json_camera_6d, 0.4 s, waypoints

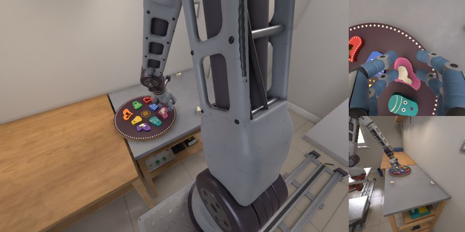R -44 -62 680, 13 33 93, 91 33 -24, 30, tips 18 -23 146, 18 23 147, -18 23 146, -18 -23 147. Camera 517, 0 -70 -72
{"arm": {"position": [-0.044, -0.062, 0.680], "rotation": [0.392, -0.882, 0.262, 0.911, 0.333, -0.243], "gripper": 0.030, "thumb": [0.018, -0.023, 0.146], "index": [0.018, 0.023, 0.147], "middle": [-0.018, 0.023, 0.146], "ring": [-0.018, -0.023, 0.147]}}

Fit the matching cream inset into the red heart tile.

{"arm": {"position": [0.022, -0.076, 0.679], "rotation": [-0.023, -0.953, 0.301, 0.999, -0.007, 0.053], "gripper": 0.030, "thumb": [0.018, -0.023, 0.146], "index": [0.018, 0.023, 0.147], "middle": [-0.018, 0.023, 0.146], "ring": [-0.018, -0.023, 0.147]}}
